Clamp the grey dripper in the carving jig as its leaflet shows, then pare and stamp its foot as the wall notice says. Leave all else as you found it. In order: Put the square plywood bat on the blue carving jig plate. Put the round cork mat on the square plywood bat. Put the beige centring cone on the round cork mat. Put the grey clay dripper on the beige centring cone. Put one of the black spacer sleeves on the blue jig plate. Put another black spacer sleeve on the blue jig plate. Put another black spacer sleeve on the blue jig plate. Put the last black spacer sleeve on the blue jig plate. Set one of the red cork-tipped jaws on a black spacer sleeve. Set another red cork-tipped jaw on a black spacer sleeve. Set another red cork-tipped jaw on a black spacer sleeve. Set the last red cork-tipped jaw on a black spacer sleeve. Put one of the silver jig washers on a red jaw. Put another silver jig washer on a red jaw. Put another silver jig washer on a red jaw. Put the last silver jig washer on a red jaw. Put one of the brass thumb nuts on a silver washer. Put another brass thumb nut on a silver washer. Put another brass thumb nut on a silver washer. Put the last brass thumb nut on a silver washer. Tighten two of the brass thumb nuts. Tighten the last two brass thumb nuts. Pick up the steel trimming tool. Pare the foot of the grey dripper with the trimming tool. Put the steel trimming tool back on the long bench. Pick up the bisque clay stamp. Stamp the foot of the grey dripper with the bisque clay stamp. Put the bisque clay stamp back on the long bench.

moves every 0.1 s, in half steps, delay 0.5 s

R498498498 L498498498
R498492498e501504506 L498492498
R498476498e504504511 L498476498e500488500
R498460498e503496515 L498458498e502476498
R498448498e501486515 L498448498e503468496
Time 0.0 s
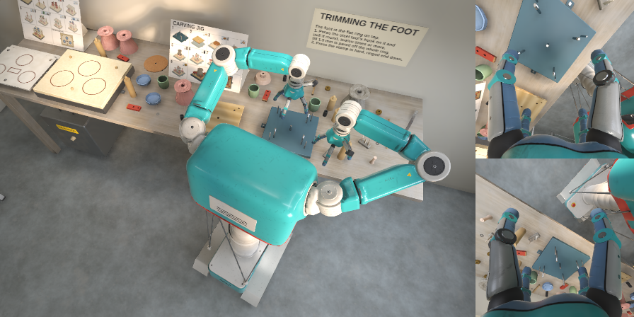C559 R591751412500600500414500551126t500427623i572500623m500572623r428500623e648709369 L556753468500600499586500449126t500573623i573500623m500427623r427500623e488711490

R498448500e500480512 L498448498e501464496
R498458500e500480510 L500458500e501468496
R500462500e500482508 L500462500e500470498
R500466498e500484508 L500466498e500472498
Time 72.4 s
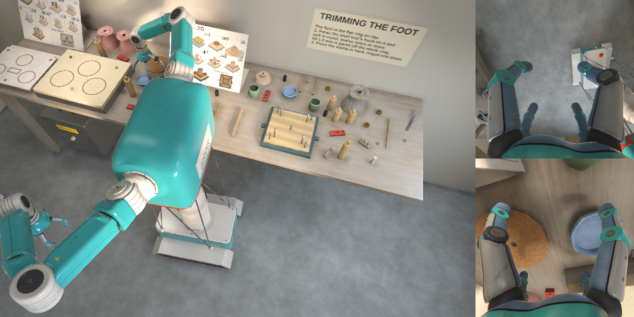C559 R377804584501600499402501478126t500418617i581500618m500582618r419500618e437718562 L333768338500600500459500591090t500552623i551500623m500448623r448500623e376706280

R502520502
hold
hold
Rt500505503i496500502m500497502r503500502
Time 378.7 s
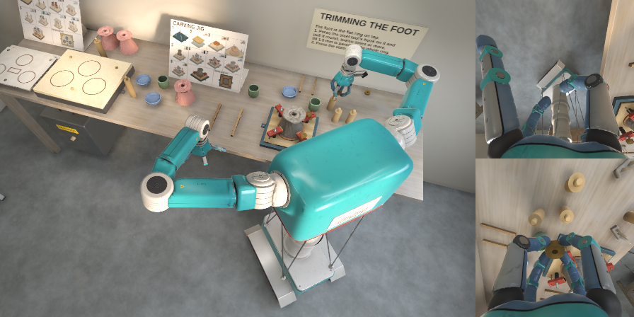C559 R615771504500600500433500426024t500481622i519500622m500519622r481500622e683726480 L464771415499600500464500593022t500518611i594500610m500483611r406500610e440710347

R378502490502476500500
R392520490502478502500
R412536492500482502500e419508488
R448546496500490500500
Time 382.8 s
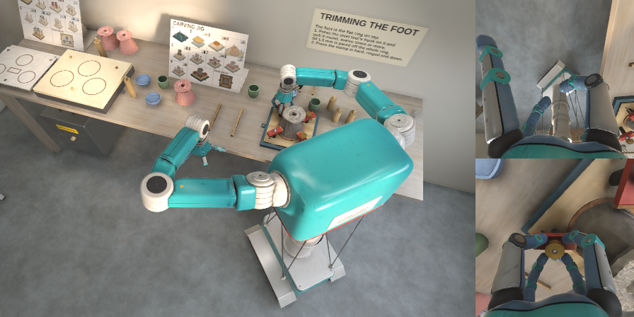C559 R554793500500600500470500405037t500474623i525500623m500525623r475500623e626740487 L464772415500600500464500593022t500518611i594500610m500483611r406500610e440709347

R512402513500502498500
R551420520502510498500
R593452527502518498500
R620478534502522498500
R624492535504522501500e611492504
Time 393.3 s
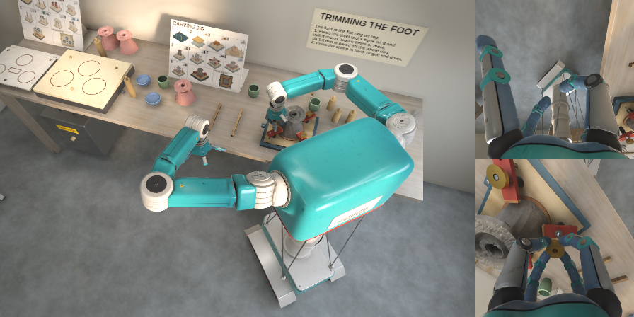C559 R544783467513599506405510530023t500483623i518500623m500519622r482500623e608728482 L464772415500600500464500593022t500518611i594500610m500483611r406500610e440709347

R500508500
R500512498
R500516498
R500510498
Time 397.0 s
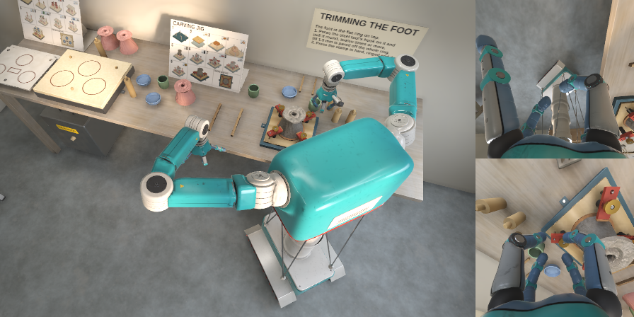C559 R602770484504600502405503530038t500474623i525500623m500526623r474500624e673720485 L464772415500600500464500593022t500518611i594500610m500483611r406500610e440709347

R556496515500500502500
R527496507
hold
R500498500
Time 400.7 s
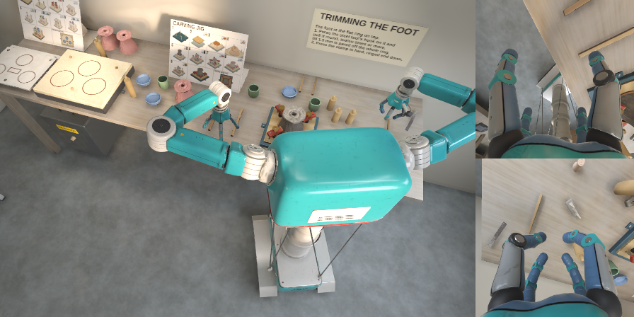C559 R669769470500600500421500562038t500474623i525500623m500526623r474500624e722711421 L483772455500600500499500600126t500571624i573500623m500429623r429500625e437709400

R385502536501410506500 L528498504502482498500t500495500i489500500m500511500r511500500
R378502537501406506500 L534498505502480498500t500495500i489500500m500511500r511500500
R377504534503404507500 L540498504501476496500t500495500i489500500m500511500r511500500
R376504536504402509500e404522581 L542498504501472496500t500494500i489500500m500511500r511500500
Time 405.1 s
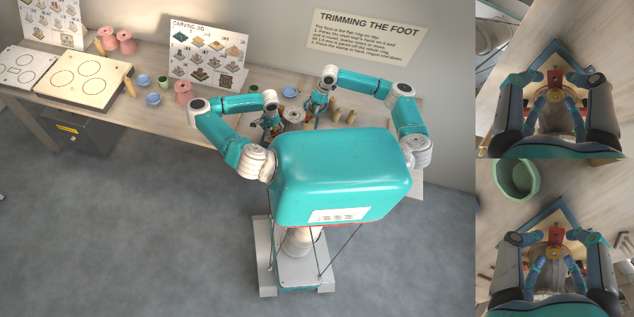C559 R591791493487599494491492401049t500468623i531500623m500531623r468500623e663738466 L540790464513599507405510530049t500531623i531500623m500469623r469500623e463734441

hold
R500496498500508500500 L500498498500508500500e501490504
R505496497495548497500 L498496498505546503500
R509496498489590496500e506502499 L495496497511588506500
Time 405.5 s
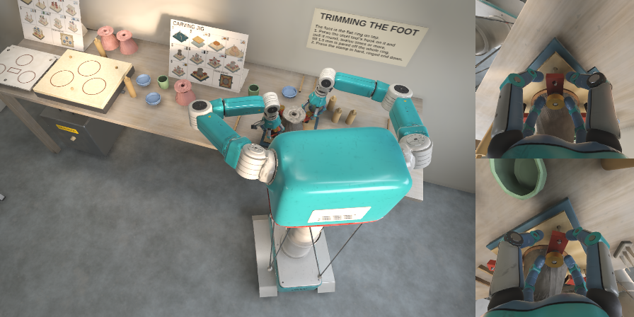C559 R590794493488599493496493400049t500468623i531500623m500531623r468500623e662739466 L540793464513599506405510530049t500531623i531500623m500469623r469500623e464736442

R507496495487610493500e509500498 L497496495513612507500
R503496495487614493500 L502496492513616507500
R498496498487614495500 L502498492513616509500r508500499
R498496502487616495500m500494499 L499498496514618509500r511500498
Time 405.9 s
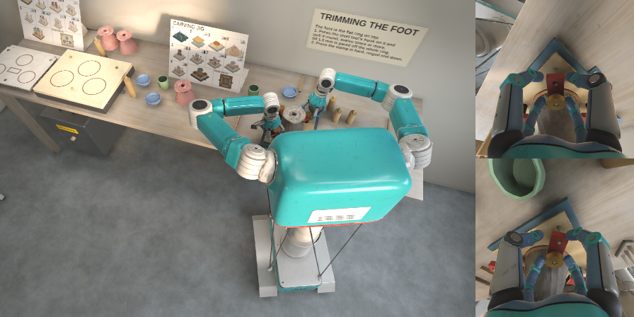C559 R590794493488599494490492401049t500468623i531500623m500531623r468500623e663740466 L540793464513599506407510536049t500531623i531500623m500469623r468500623e464735442

R501496504485616493500m500491499 L496498497515618507500r512500498
R504496503485616493500m500489498 L498496500515616507500r510500498
R504498501485616493500m500488498e498506498 L500498498513616509500e503480507
R500498498485614495500 L502498498513616509500r500500501
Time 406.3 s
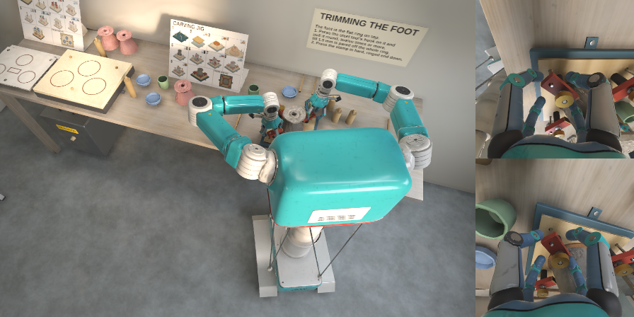C559 R591794492487599494416486447056t500468623i531500623m500538624r468500623e664741465 L540793464512599506470498595049t500531623i531500623m500469623r461500624e464731443

R498496498485614495500m500496499 L501498496513616507500r497500501
R498496498487616493500m500502501 L502498490513616507500t500495499r496500501
R498496502487616493500m500504501 L500498490513618509500t500492499
R499496504487616493500i492500499 L497498493513618509500t500490498e502482502
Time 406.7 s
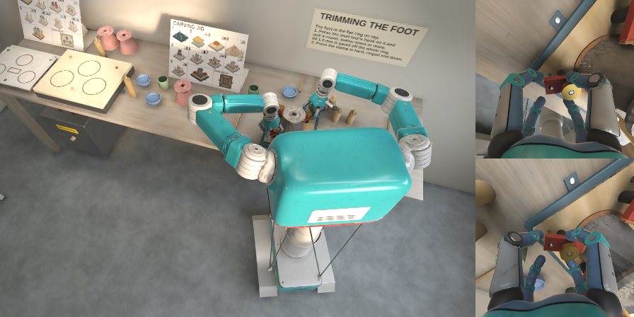C559 R591794492488599494402489519050t500468623i531500623m500532623r468500623e664743465 L540793464512599507543489589050t500532623i531500623m500469623r472500622e463729443

R503496505485616493500i490500498m500503500e498508498 L498498498513616507500t500490498
R504496503485616493500i489500498 L500496500515616507500t500493498
R502496500485614495500i491500498 L500498498515616507500t500499500
R498498498487614495500 L503496496513616507500t500503501
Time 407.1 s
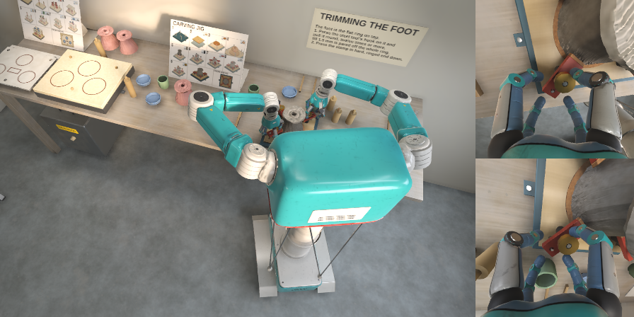C559 R591794492488599493458501591047t500468623i538500624m500529623r468500623e663746464 L540793464512599506598487514055t500537624i531500623m500469623r470500623e464725444

R500496498487616493500i501500500 L504498493513616509500i495500499
R498494502487616493500i503500501e495512497 L502498492513616509500i491500499e505484503
R499496504487616493500t500506498i504500501 L499498494513616509500i489500498e504484503
R503494505487608493500t500509498 L498494498513608507500i488500498
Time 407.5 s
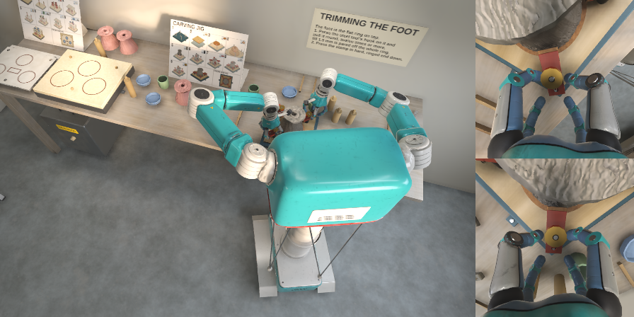C559 R591794492488599493540512591050t500468623i529500622m500531623r468500623e662749463 L539793465512599507576495435046t500528622i536500624m500469623r469500623e465721444

R505478503493570496500t500510498 L498478498509570504500i490500498
R507464504498520500500t500509498 L496464497502518500500i497500499
R508468502506458501500t500509498 L496468497495458497500i502500500
R506482499511410504500t500502499 L495484495489410496500i504500501e495494497
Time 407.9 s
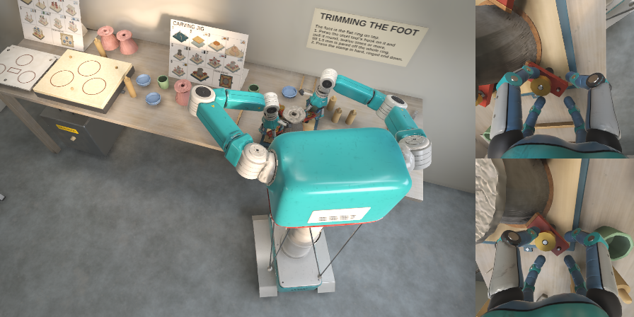C559 R591794492488599493591514539056t500462624i529500623m500532623r468500623e661752462 L540793464512599506512505401049t500531623i538500624m500469623r469500623e466719445

R502492500515388507500t500497501 L495494495487388493500e496500499
R502496500515386507500 L498496498487386493500
R500498498515386505500 L500498498486386491500
R500498498515386505500 L500498498486384491500e500504500
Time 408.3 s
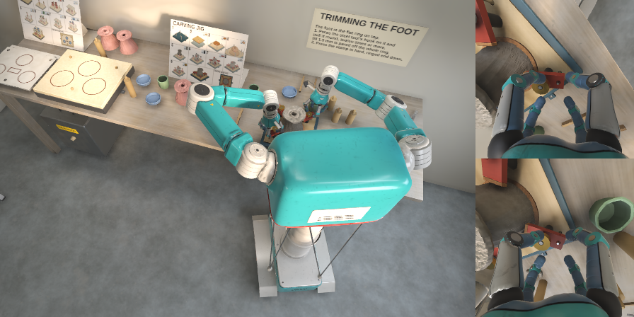C559 R592790493488599493599513504047t500471622i531500623m500532623r468500623e661752462 L539789464513599506476509403049t500531623i528500622m500469623r469500623e465716444

R500496498515386507500t500499500e505482505 L500498498487384493500
R500496498515386507500 L500496498487384493500
R500496498515384505500 L500496498487384491500
R499500496513384505500 L498500498486384491500
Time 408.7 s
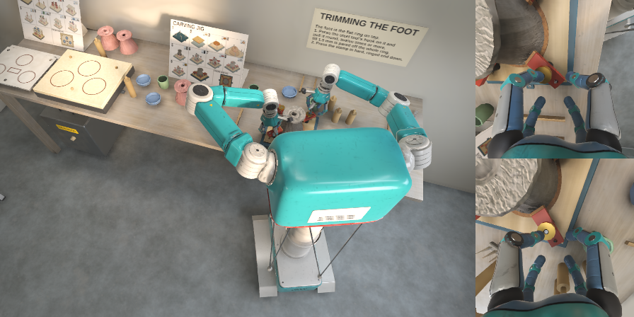C559 R593789493488599494557512581049t500469623i531500623m500532623r468500623e663747464 L539788463513599506562497421049t500531623i531500623m500469623r469500623e464716443

R500498498515386507500 L500498500485384493500
R502498498515386507500 L500498500487384493500
R500496498515386505500 L502496498487384493500
R498496500515386505500 L500496498487386491500e502504500
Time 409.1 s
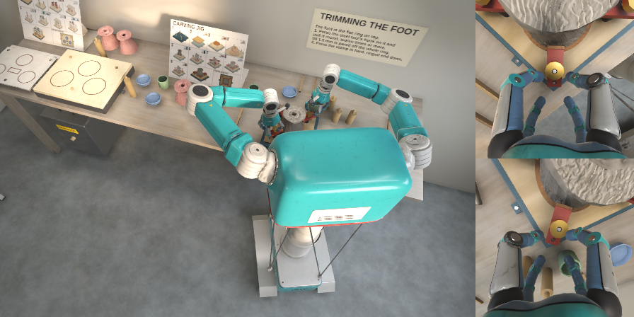C559 R593788493488599494476503597050t500469623i531500623m500532623r468500623e664744464 L539788463512599506599488496049t500531623i531500623m500469623r469500623e463717443

R500498498515384505500 L500498498487384491500
R502498498515384507500 L500496498485384493500
R500496500513386507500 L500496498485386493500
R498498502513386505500e495484503 L500498498487384493500
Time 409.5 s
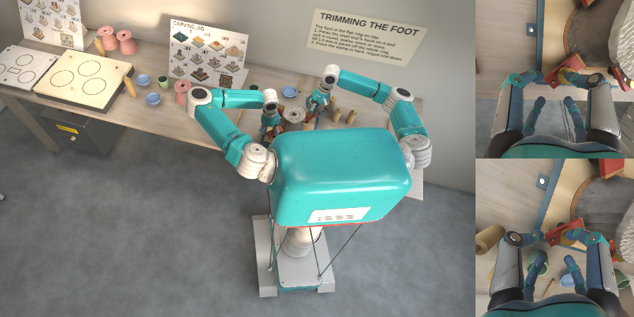C559 R593788493488599494412492547050t500468623i531500623m500532623r468500623e664742465 L539788463512599506568487573049t500531623i531500623m500469623r469500623e463720443

R496498501515386505500 L500498498487384491500
R495498503515386507500 L500500498486384491500e496508497
R494506501515386507500 L504506501485384493500
R491512496515392507500 L509514504487392493500
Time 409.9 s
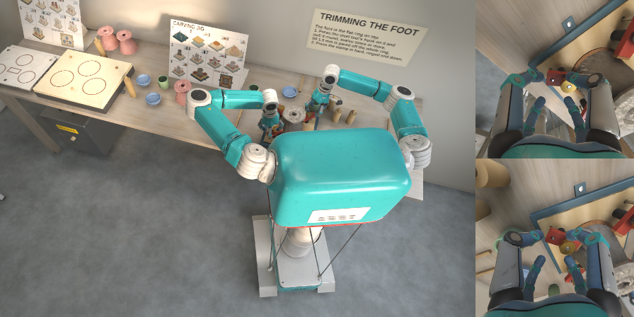C559 R593788493487599493408486465050t500468623i531500623m500532623r468500623e665741465 L539788463512599506490495599049t500531623i531500623m500469623r469500623e463722442

R491522494509432504500 L510522502493432496500
R493524494504474501500 L506524501
R497516495500496500500 L502516498500496500500
L500504498
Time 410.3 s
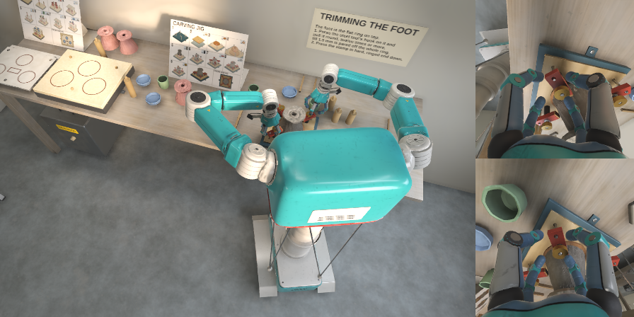C559 R591789494488599494466490407050t500468623i531500623m500532623r468500623e663738466 L539788463512599506418507557049t500531623i531500623m500469623r469500623e463724442

hold
hold
hold
R505496497495546497500 L498498498505548503500
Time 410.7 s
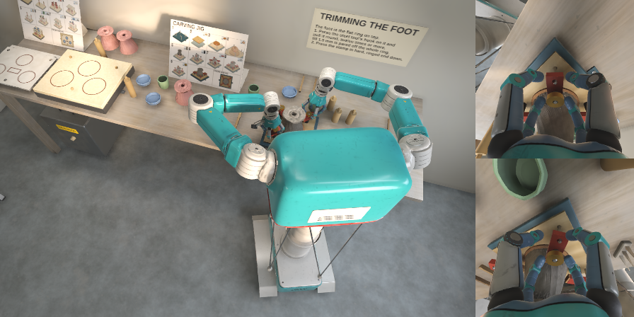C559 R590794493488599494496493400050t500468623i531500623m500532623r468500623e662740466 L540793464512599506405510530049t500531623i531500623m500469623r469500623e464728443

R509496498489594496500 L497498495511594506500e500482502
R507498495487612495500 L497496495513614507500
R503498495487614493500 L499496494513616507500
R500496498485616493500m500496500e500504498 L502496492513618507500r507500498
